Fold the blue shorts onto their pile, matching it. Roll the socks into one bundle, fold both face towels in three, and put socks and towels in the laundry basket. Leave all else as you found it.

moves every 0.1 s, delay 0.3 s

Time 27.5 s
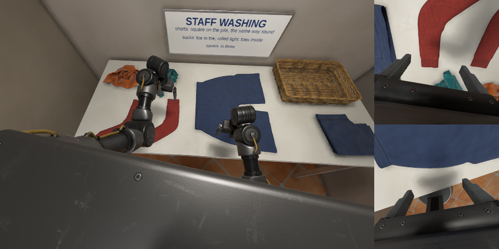C563 R555679321500600500598500481110e563644246 L469669376500600500402500520110e456629303 E512563

hold
E491498
E467495
E433489
E399484
E374479
E364478
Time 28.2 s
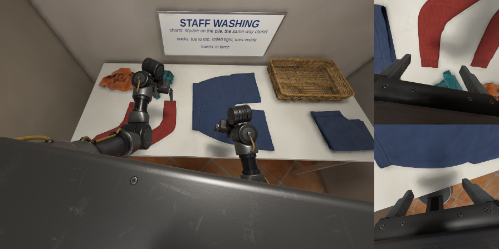C562 R546679326500600500600500491110e561644252 L454669372500600500400500509110e449629297 E506562

E370479
E391482
E425488
hold
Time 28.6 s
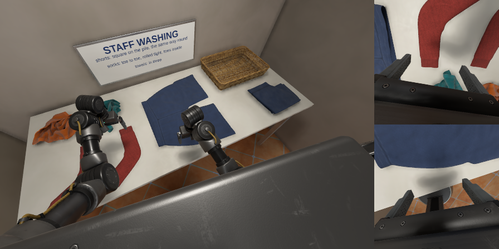C557 R492680334500600500590500543110e543646279 L390671326500600500410500457110e424631260 E475557

hold
hold
hold
hold
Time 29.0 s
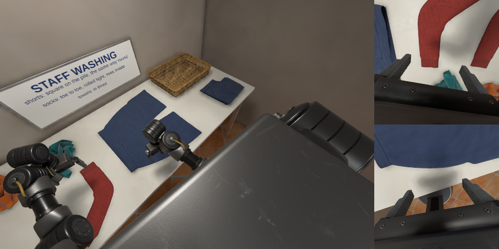C555 R467681328500600500576500565110e530647287 L370671294500600500424500435110e419632239 E460554

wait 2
B500500497
B500500490
B500500480
L501500501 B500500469
R502500501 B500500459
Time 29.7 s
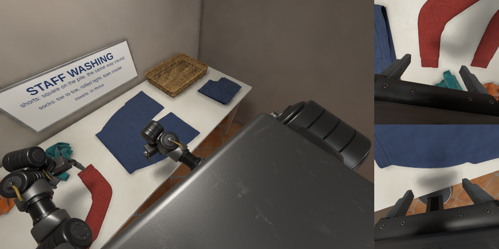C555 R466681327500600500576500565110e530647287 L369671294500600500424500435110e419632239 E460554

B500500450
L501499501 B500500442
L501499501 B500500436
B500500430
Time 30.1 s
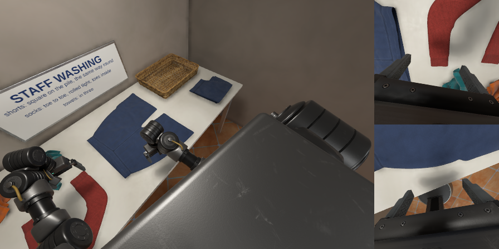C555 R466681327500600500576500565110e531647287 L370672294500600500424500435110e420632240 E460554

B500500424
R501500500 L501500501 B500500419
B500500417
B500500417
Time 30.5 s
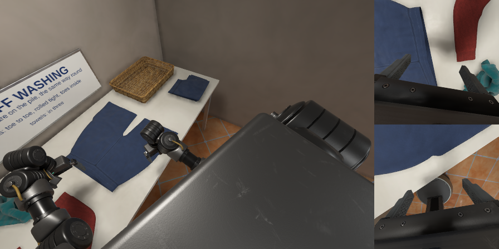C555 R467681327500600500576500565110e532647287 L370671294500600500424500435110e420632241 E460554

B500500416
B500500419
B500500420
B500500425
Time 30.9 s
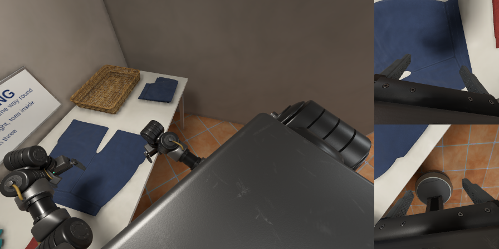C555 R467681327500600500576500565110e532647286 L370671294500600500424500435110e419631241 E460554

B500500430
L500500499 B500500435
B500500443
B500500451
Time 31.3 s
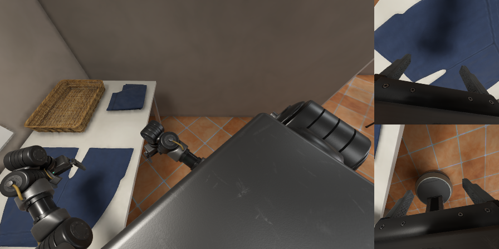C555 R467681327500600500576500565110e532647287 L370671294500600500424500435110e419631241 E460554

L499500499 B500500461
R499500499 B500500469
L499500498 B500500480
B500500490
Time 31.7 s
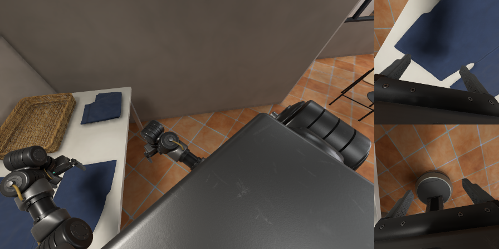C555 R466681327500600500576500565110e531647287 L370671294500600500424500435110e419632239 E460554

R498499500 L499500498 B504500498
B514500500
B527500500
R498502502 L498502503 B539500500
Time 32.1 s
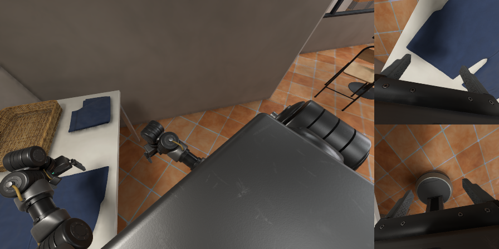C555 R466681327500600500576500565110e529647287 L369672294500600500424500435110e419632238 E460554

B549500500
B557500500
B564500500
B565500500
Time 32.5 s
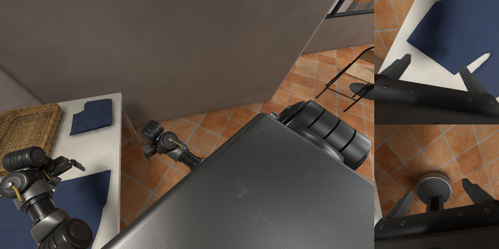C555 R466681328500600500576500565110e527647290 L369671294500600500424500435110e417632241 E460554

B567500500
B563500500
B559500500
B550500500
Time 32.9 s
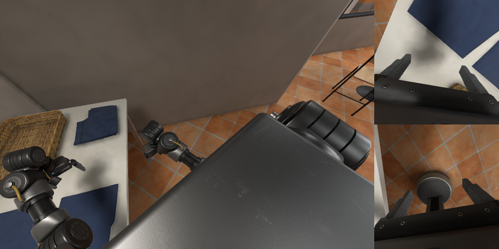C555 R466681327500600500576500565110e527647290 L369671294500600500424500435110e417632241 E460554

B541500500
B530500499
B517500499
hold
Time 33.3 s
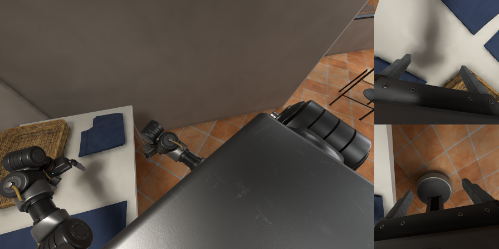C555 R466681327500600500576500565110e529647288 L370672293500600500424500435110e419632239 E460554

hold
hold
hold
hold
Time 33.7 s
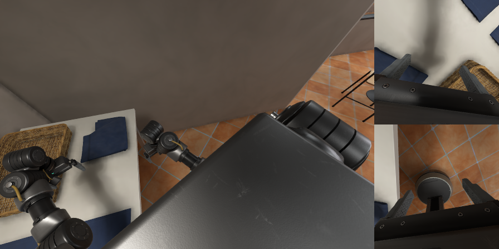C555 R466681327500600500576500565110e530647287 L370672293500600500424500435110e420632237 E460554

hold
hold
hold
hold
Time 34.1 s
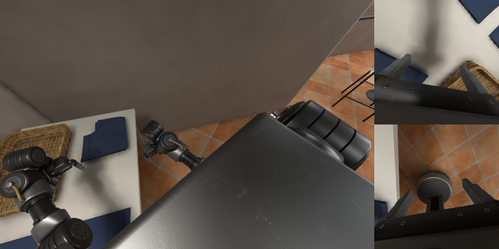C555 R466681327500600500576500565110e530647287 L370672294500600500424500435110e419632238 E460554

hold
hold
E507501
E529506
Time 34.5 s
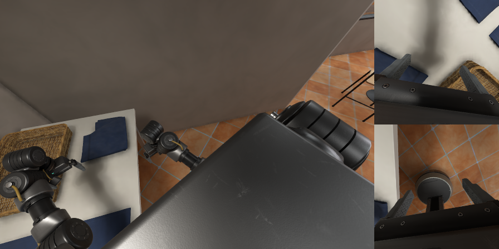C555 R466681327500600500576500565110e529647288 L369671294500600500424500435110e419632238 E460554

E561513
E594520
E615525
E618525
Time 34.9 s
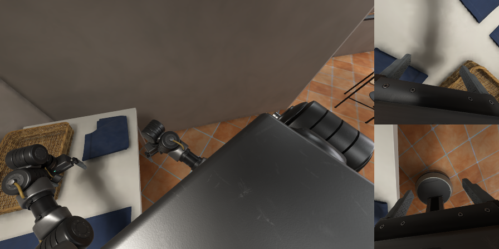C555 R472681329500600500579500561110e533647286 L373671301500600500421500439110e420632243 E463555

E603522
E571515
hold
hold
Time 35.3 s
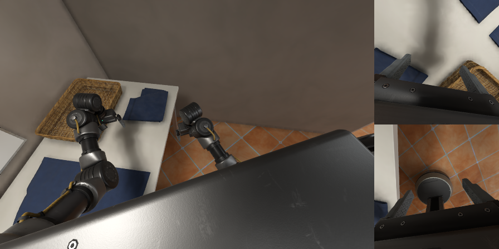C561 R518679334500600500598500520110e554645268 L417670352500600500402500480110e433630279 E489561

hold
hold
hold
hold
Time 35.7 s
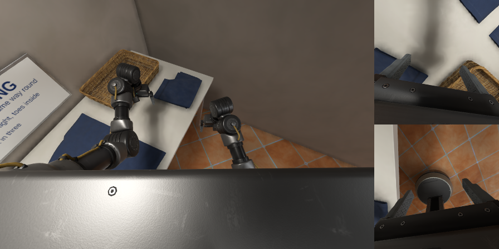C563 R536679330500600500600500501110e559644259 L440669366500600500400500499110e443629292 E500563

hold
B500500503
B500500510
B500500519
B500500529
L498500499 B500500538
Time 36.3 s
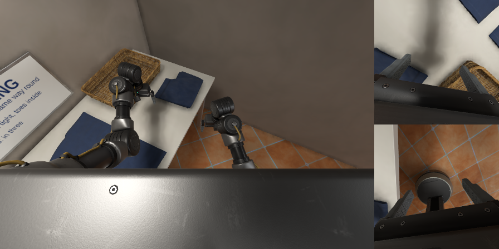C563 R536679330500600500600500501110e559644258 L441669366500600500400500499110e443629292 E500563

R498500500 B500500547
B500500554
L499500500 B500500561
B500500568
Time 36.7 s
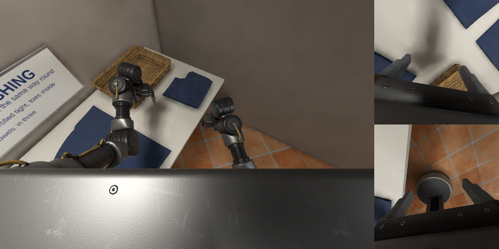C563 R536679330500600500600500501110e559644258 L441669366500600500400500499110e443629292 E500563

B500500573
R499499500 L499500499 B500500578
B500500581
B500500583
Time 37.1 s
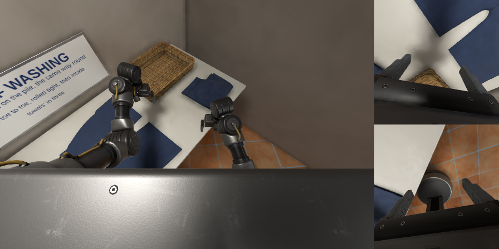C563 R536679330500600500600500501110e559644258 L440669366500600500400500499110e443629292 E500563

B500500585
B500500587
B500500584
B500500582
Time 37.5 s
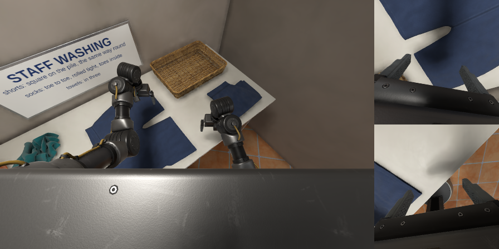C563 R536679330500600500600500501110e559644259 L440669366500600500400500499110e443629292 E500563

B500500580
B500500576
B500500572
B500500566
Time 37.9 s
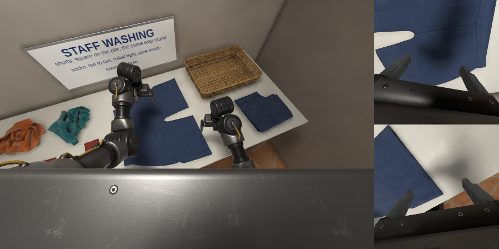C563 R536678330500600500600500501110e559644259 L440669366500600500400500499110e443629292 E500563

B500500560
L501499500 B500500552
B500500545
R501500499 B500500535
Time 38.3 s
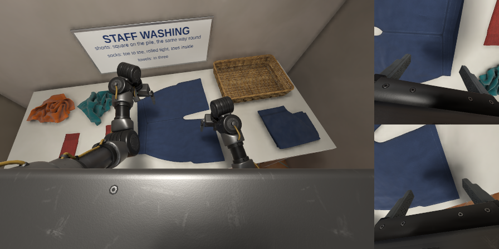C563 R536678330500600500600500501110e559644259 L440669366500600500400500499110e443629292 E500563

L501500500 B500500526
R502500500 B500500518
R502500500 L502500501 B500500509
hold
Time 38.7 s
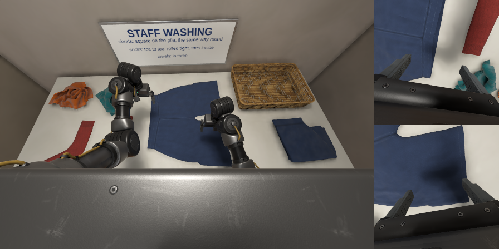C563 R536678330500600500600500501110e559644258 L441669366500600500400500499110e443629292 E500563

hold
hold
hold
hold
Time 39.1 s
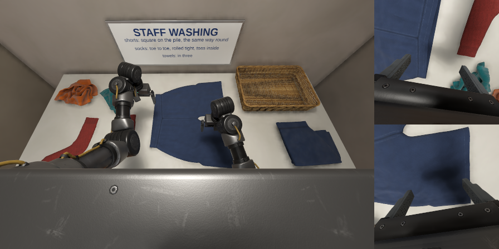C563 R536679330500600500600500501110e559644258 L441669367500600500400500499110e443629292 E500563

R503502494501500500494 L503503492501500500494
R506504487502500500487 L506507483502500500487
R509506479504500500500 L510511473504500500500
R510507476505500500490 L512512468504500500491
R512508473505500500500 L513515464505500500500
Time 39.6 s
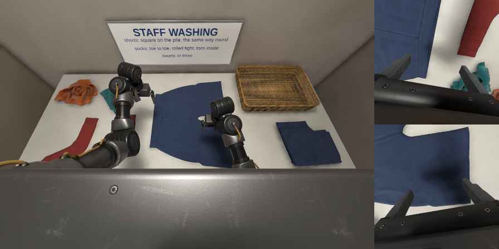C563 R537679328500600501600500501109e561645255 L442670365500600501400500499108e444631289 E500563

R513509471505500500493 L513516462505500500494
R513510469505499500500 L514518460505499500500
R514511468506499500494 L515518458505499500493
R514511467506500500500 L516519456506500500500
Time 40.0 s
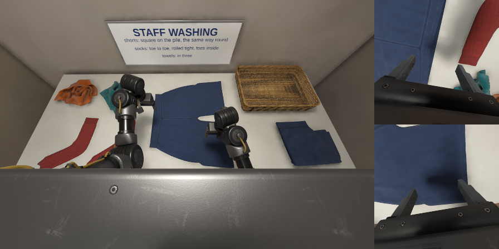C563 R541682320500600507600500501085e566646243 L446675353500600507400500499086e447639274 E500563

R515510466506500500494 L515519456506500500494
R514510467505500500500 L514518458506500500500
R513509470505499500494 L513517461505500500494
R512509473505499500500 L513516464505500499500
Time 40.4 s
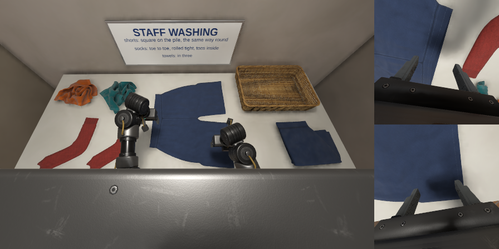C563 R546686307500599514600500501073e577645226 L452682337499599514400500498073e446645253 E500563

R511508475505500500493 L512515467504500499494
R510507478504500500500 L510512472504500500500
R508506482503500500500 L508510476503500500500
R504504489 L505507486
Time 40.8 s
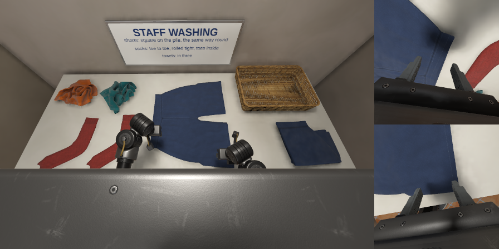C563 R552689296500598521600500502060e591640215 L457688322499598522400500498061e436646237 E500563

R501502496
hold
hold
hold
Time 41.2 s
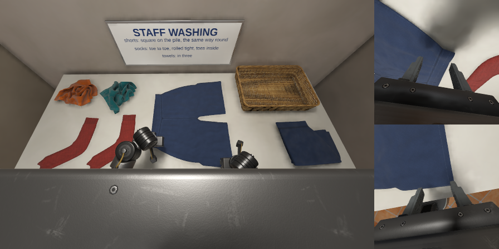C563 R554691290500597525600499502060e603636216 L460691314499597525400500498060e425646234 E500563

hold
Re504499502
Re508498506
Re511498510
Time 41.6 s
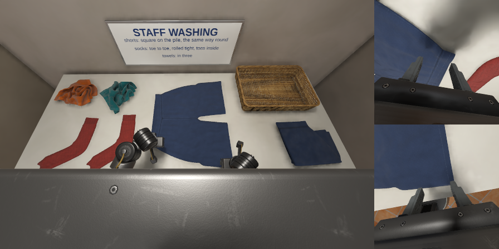C563 R554691290500597525600500502060e603636215 L460691314500597525400500498060e426646233 E500563

Re511499513
Re510499515
Re508499516
Re507500517
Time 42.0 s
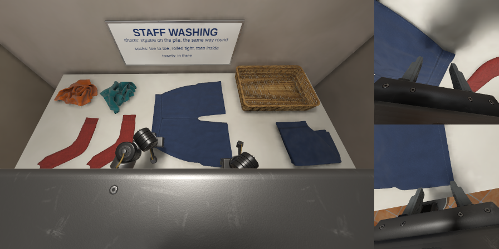C563 R554691290500597525600500502060e606636218 L460692314500597525400500498060e426646233 E500563

Re506501518
Re505501520
Re505501523
Re504502525
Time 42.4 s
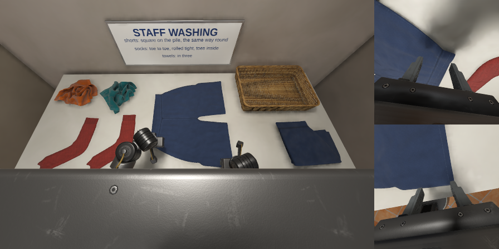C563 R554691290500597525600500502060e608636224 L460692314499597525400500498060e426646233 E500563

R500503501503500500500 L501502504504500500500
R500507502507500500500e488503479 L500505505507500500500
R500510501509500500500e481503458 L500509505510500500500
R501510500510501500500e481500455 L499510504510500499500
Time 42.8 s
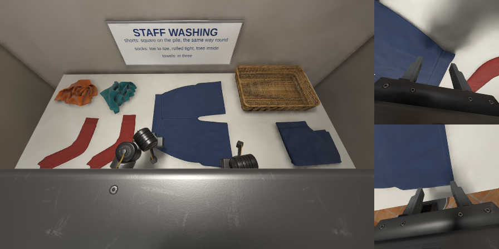C563 R554691290499597525600500502060e609636231 L460692314500597525400500498060e423645234 E500563

R502510500511501500500e491496466 L497512503510500500500
R502511501511500500500e498495477 L500512504509500499500
R502511502511500500500e503494484 L498512504509500500500
R502511502510500501500e503495488 L498511503510500500500e484473551
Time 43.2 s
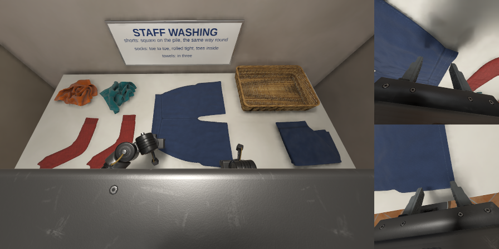C563 R555695291499593536600500502060e604636217 L461694316499593537400500498060e398637252 E500563

R501511501511500501500e503495489 L495512503511500500500e496478547
R500512500513500500500e502496490 L496514504513500500500e510488540
R500512500514500500500e500497491 L496514506513500500500e518494532
R501511500513500500500 L497511505512500500500
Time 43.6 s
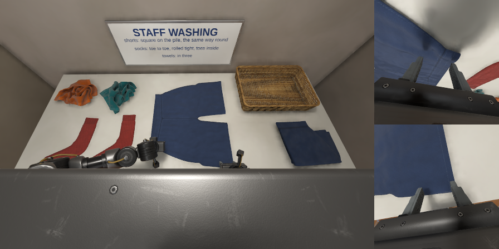C563 R555699291499587548600500502060e604634211 L459699318499587549400500498060e389626272 E500563

R501508500509500501500 L498507504509500500500
R500504500
R500501500
hold
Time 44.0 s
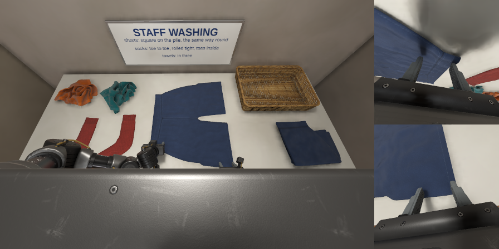C563 R555704291499578563600500502060e604633208 L458704320499578562400500498060e396625281 E500563

hold
R500500501 L500501501
R500501501
R500502502 L500502501
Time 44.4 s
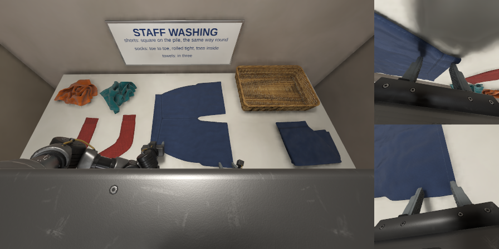C563 R555704291498576564600501502060e604633208 L458704320499577564400500498060e397625282 E500563

R500502502 L500502501
R500502502 L500502502
R500502501 L500501502
R500502501 L500502501
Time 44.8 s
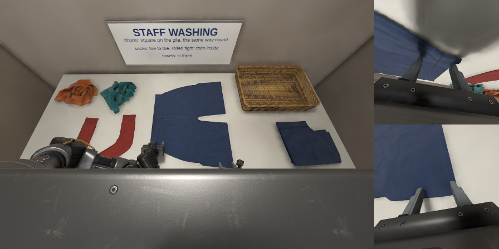C563 R555705292498576564600501502060e604634209 L458705320499577564400500498060e397626281 E500563

R500502502 L500502501
R500502502 L500502501
R500502502 L500501502
L500502502
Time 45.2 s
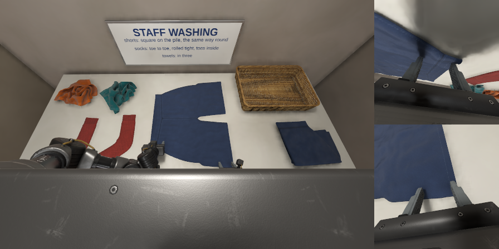C563 R555706292498576564600501502060e604634209 L458705321499577564400500498060e397626281 E500563

R500502502 L500502502
L500502502
R500502502
R500502501 L500502502
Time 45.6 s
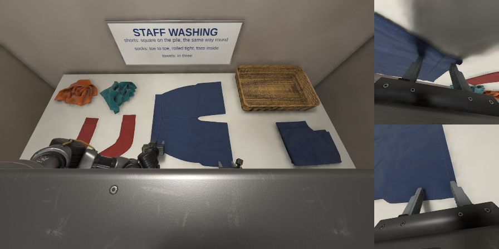C563 R555706293498577564600501502060e604634210 L458706322499577564400500498060e397626280 E500563

R500502502
L500502501
hold
R500502501
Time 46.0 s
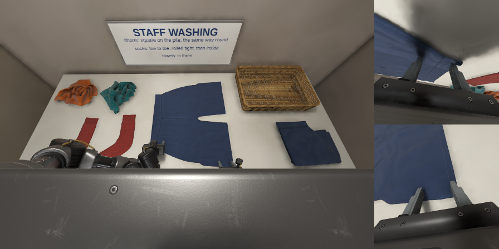C563 R555707293498576564600501502060e603634210 L458707322499577564400500498060e397626280 E500563

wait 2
L500502501500500500500
R500502501500500500492 L500502501500500500492
R498502501 L502502501
R497502501500500500490 L503502501500500500490
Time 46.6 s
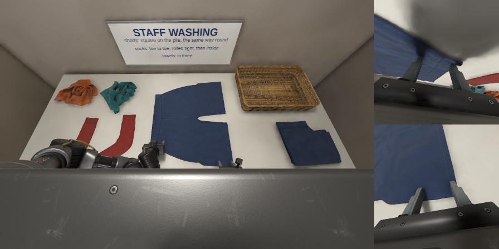C563 R555707294498576565600500502060e603635211 L458707323498577564400500498060e397626281 E500563

R496502501 L504502501
R496502500499500500495 L503502501500500500490
R496502500 L504502500
R496503500499499500493 L503502500500500499494
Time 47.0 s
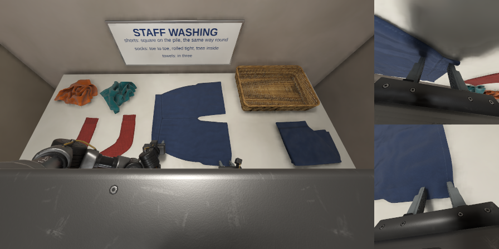C563 R554707294499576565600500502046e602635210 L459707323498576565400499497051e398627281 E500563

R496503501 L504502500
R497503500499500500494 L504502500499500499493
R496502500 L505502501
R497503500499500500494 L504502501499501500494
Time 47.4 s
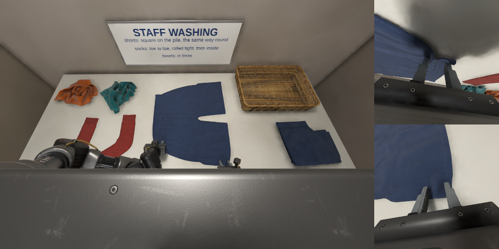C563 R553707294498576565600500503034e601636211 L460707323498576565400500497035e399627281 E500563

R496503500 L504502500
R496503500500500500493 L504502500500500500494
R495503500 L504502500
R495503500499500501494 L504503500500500500493
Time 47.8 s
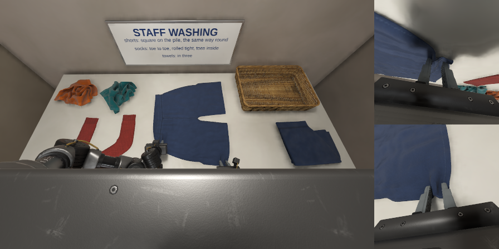C563 R552707294499576565600500502023e600636211 L461707323498576565400500498023e400627281 E500563

R495503500 L504503500
R496503500499499500495 L504503500499500500494
R496503500 L504502500
R496503500499500500495 L503503500499500500495
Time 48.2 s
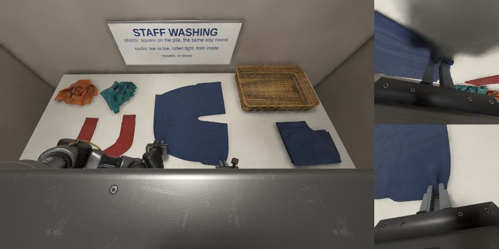C563 R550707294499576565600500502012e599636210 L463707323498576565400500497013e401628282 E500563

R496503500 L504503500499501499495
R496503499 L503502500500501499495
L502503500500500500500
hold
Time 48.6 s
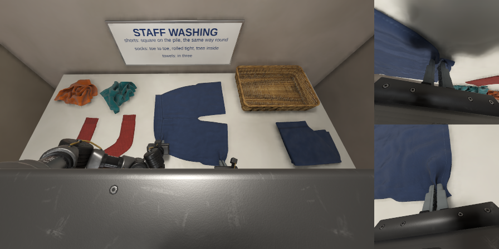C563 R549707294499576565600500502004e597637210 L464707323498576565400500497010e402628282 E500563

R499504500 L501502500499500500500
hold
hold
hold
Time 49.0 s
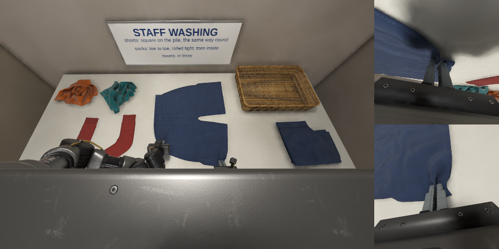C563 R549707294499576565600500502004e597637210 L464707323498576565400500497009e403628282 E500563

R499498500498499500500 L501499500499500500500
R499492500 L501496500498500500500
R500487501497499500500 L500493501497500500500
R500483502 L500490501
R500480502498500500500 L499489501498500500500
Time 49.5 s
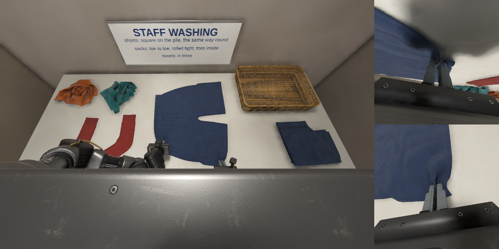C563 R548706294498577564600500502004e597637210 L465706323498577564400500498009e402628281 E500563

R500479503498500500500 L500488501498500500500
R500477505497500500500 L500487503497500500500
R500476507497500500500 L500486504497500500500
R500475509497500500500 L500486505497500500500
